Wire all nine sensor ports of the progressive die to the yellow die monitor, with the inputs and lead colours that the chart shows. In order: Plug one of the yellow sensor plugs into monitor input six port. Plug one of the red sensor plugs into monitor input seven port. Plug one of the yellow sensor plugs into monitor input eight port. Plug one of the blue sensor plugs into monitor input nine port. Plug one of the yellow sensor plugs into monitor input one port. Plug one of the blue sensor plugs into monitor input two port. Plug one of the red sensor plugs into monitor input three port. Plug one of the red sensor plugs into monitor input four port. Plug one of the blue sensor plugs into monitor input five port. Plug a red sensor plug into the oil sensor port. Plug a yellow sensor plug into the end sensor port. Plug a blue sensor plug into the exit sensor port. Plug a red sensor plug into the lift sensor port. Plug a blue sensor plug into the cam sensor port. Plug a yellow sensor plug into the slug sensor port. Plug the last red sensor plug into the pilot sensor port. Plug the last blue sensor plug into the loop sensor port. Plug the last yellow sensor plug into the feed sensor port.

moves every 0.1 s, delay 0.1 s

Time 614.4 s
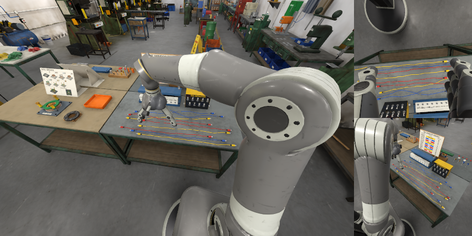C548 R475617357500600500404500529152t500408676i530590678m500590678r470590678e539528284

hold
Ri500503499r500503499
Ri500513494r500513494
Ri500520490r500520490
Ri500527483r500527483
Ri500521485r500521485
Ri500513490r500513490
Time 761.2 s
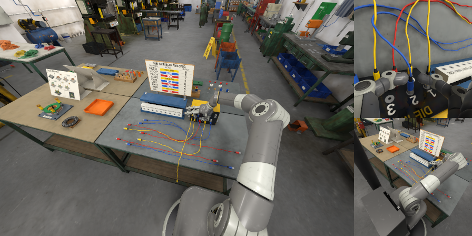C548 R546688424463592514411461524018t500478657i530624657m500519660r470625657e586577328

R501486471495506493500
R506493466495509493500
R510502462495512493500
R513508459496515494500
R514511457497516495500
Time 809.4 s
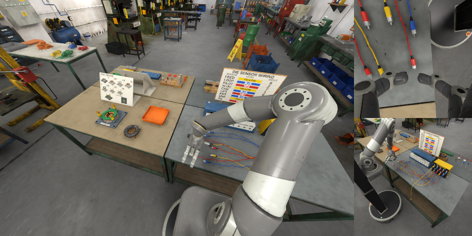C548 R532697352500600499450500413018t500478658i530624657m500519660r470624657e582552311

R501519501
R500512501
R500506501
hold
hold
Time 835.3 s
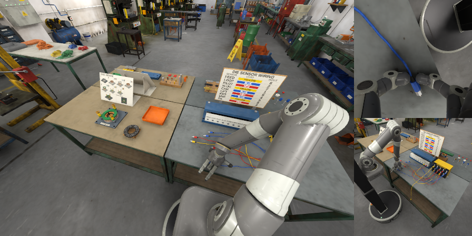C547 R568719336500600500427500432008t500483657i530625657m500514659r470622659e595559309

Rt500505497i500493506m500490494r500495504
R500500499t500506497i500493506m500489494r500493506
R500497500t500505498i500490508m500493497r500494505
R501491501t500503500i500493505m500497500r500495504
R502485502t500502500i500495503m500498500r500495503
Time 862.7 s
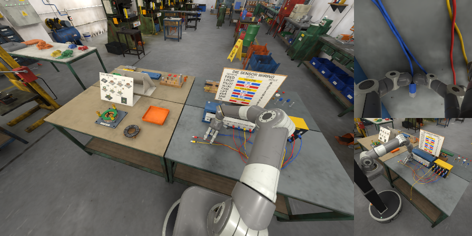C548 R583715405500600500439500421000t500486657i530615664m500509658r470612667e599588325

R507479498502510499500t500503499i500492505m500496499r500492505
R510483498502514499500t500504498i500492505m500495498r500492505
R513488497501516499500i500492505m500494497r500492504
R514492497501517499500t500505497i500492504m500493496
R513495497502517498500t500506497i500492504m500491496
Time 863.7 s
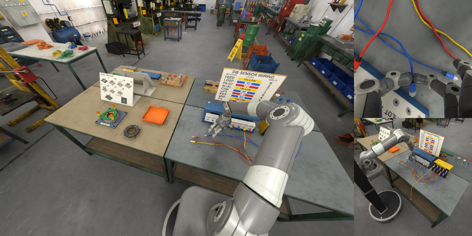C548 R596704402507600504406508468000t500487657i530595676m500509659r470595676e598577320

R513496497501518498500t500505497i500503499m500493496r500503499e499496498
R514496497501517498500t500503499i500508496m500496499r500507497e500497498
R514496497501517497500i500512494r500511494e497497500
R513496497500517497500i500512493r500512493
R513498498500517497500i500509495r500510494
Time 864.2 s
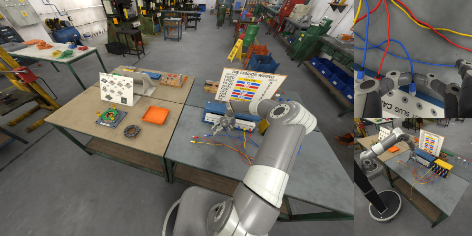C548 R604702401513599503401513501001t500486658i530604672m500510660r470604672e597574320

R513499499500516497500i500506496r500507496
R512502500500514498500i500504497
R510506504500511498500r500502498
R509511507500507498500
R506514509500503499500
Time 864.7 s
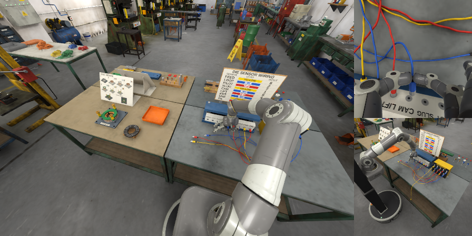C547 R611703402517598498405517527001t500486658i530612666m500510660r470612666e595578323

R503512508500501500500i500501500
R502509506i500499501m500495497r500499501
R501505503i500496503r500497503
R501502501i500495504r500496503
Ri500495503r500495503
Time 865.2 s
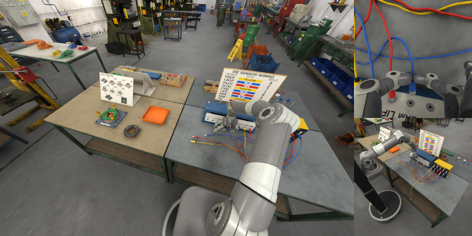C548 R612708405517598498406517529001t500486658i530611668m500510660r470611667e595583326

Rr500496503
hold
R501498502501501500500i500499501r500498501
R503496507502501499500
R504496509502501499500
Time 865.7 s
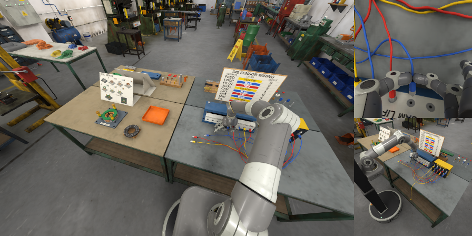C548 R613708405518598499406517530001t500486658i530607670m500510660r470606671e595583326

R502498507
R502500505
R502500505
R501500505
R500499506i500500499
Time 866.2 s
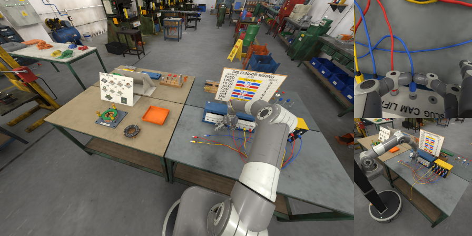C547 R614707409518598500406517531001t500486658i530606671m500510660r470606671e595585327

R500498507i500501499r500501499
R500497507i500503498r500503499
R502497508t500504498m500494497
R503498509i500501499m500493496
R503498509t500505497
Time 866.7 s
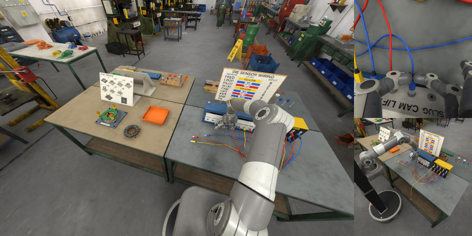C547 R614707411518598499406517531000t500486658i530608669m500510660r470609669e594586329

Ri500499500m500492495r500501499
R501499504t500506497i500499501m500491495
R500499502i500498502m500490495r500499500
R500499500t500507496i500497502m500489494r500497502
R499499498i500496502r500495503
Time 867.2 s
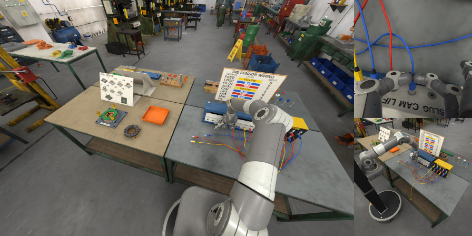C547 R614706411518598500406518531000t500487658i530607670m500510660r470608669e594586328

R499499497i500496502m500488493r500495503
Rt500508495i500495503m500487492r500495503
R500500498t500509495i500495503r500495502
Ri500495502m500486491r500496502
Ri500496502r500496502
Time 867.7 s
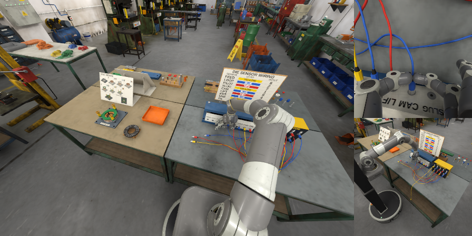C548 R614706411518598500406518530000t500487658i530599674m500510660r470601674e594585328

R500499498t500508495i500501500m500487492r500500501
Rt500502497i500513493m500495496r500511494
Rt500496499i500523485m500504499r500521486
Rt500494500i500521486m500507500r500520486
Rt500494501i500515488m500508501r500513490
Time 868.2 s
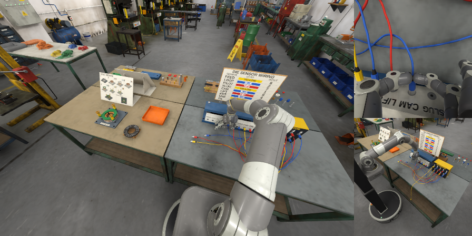C548 R614706410518598500406518530003t500485657i530614666m500511659r470614666e594585327

R500500500m500504501r500507494
Rt500499500r500503497
Rr500504496
R499498499
R499496497r500505496
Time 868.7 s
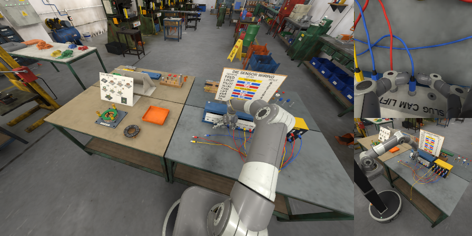C548 R614706410518598500406518531013t500481658i530624657m500517660r470621660e594585327

R498491493500500501500
R497485488499500502500r500503497
R499482481498501503500
R502481473498501505500
R509485465498501505500e518478474
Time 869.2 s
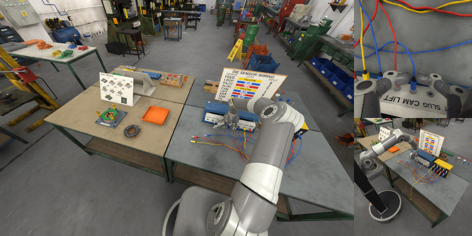C548 R613699403515599499406515531012t500481658i530624657m500517660r470625656e597575321

R515491458498501504500e520479471
R519498454499501503500r500499501e519481469
R521501452500502503500
R523503451
R524503451500502502500
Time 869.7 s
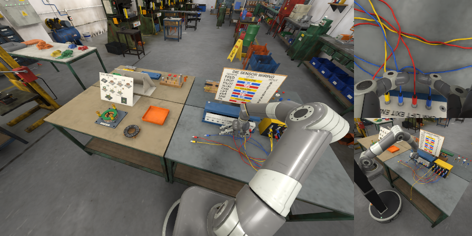C548 R622696379509600498406509533012t500481658i530624657m500517660r470625657e606564303

R523503451
R524503451500501502500
R523504451500501502500
R523503451500502502500
R523503451500502502500
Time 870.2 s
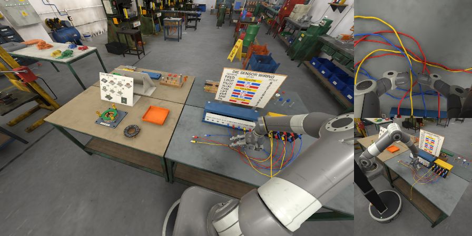C548 R634698352506600498406506535012t500481658i530624657m500517660r470624657e613557286

R524503451500501502500
R524504451500501502500e512497464
R523503451500501502500
R523503451501501502500
R523503452501502501500
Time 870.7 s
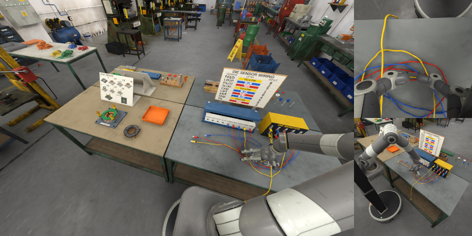C548 R647700325502600499407503537012t500481658i530624657m500517660r470624657e618555266

R521503455500502501500
R519503461500501501500
R515503469
R510501479500501501500
R505500489
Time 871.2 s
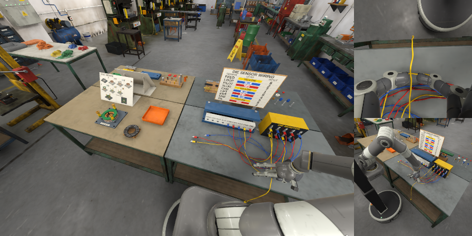C547 R657702304500600500408500539012t500481658i530624657m500517660r470624657e620556253

R502500496
hold
hold
hold
hold
R498505499501500502500
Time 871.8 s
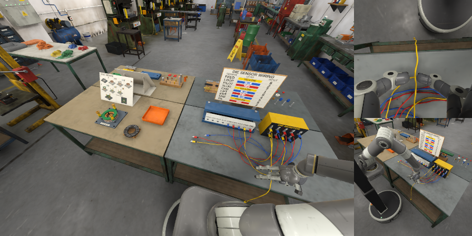C548 R658702302500600500408500539012t500481658i530624657m500517660r470624657e620556252

R495512497502500505500
R492520496503500507500
R490525495503500508500
R492525496502500506500
R496521498501500503500
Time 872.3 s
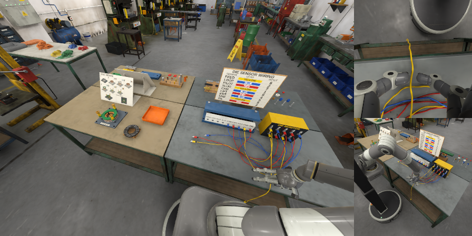C547 R654712300489599504409488539012t500481658i530624657m500517660r470624657e627565247

R498515499501500502500
R499509500
R500504500
hold
hold
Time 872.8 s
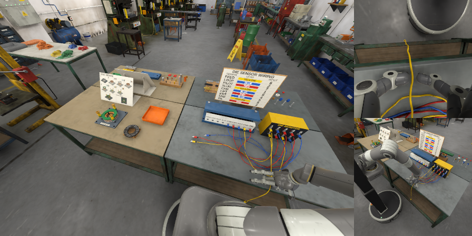C548 R653717300487599505409486539012t500481658i530624657m500517660r470624657e630569247

hold
Rt500504500m500495500
Rt500505500
Rm500495499
Rt500504500m500495499
Rt500504500m500495500
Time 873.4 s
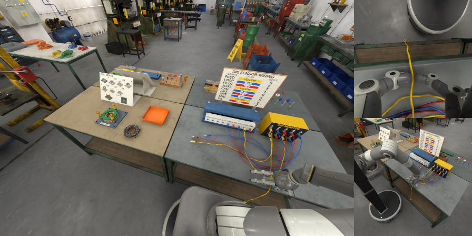C548 R653717300487599505409486539002t500486658i530624657m500511661r470624657e630569247

Rm500495500
Rt500504500m500494500
Rt500502498i500500501m500496497
Rt500505497i500497503m500491495r500495504
Rt500508495i500493506m500487492r500493506
Rt500508495i500493506m500487492r500492506
R500498500i500492506r500492506
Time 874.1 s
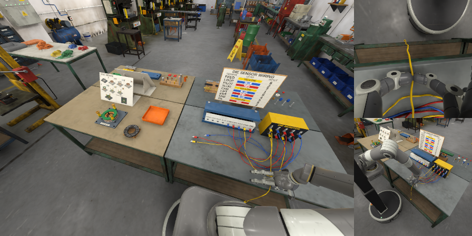C548 R653717300487599505409486539000t500488658i530620661m500508660r470619661e630569247

R500495501i500492506r500492506
R499492504500501499500i500492506r500492505
R499489506i500492505r500492505
R498487508500502500500i500492505m500489494r500492505
R497488508500503500500i500492505r500492505
